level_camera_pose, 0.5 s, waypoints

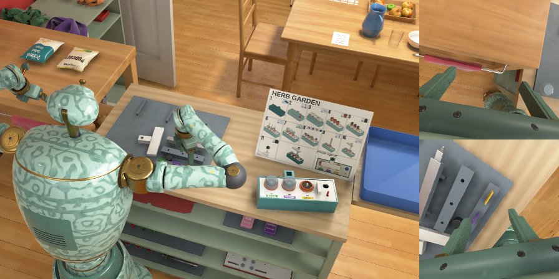R -69 1270 1152, 1 100 -1, 45 -1 -89, 66. L -683 1164 1350, 14 90 41, 95 -1 -31, 110. Base. Camera 1391, 1 72 70, 100 -2 0
R483818538501600499545499411066 L329791587514590541595499469110 B500500500

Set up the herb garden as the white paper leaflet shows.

R435822553501600500545500411066
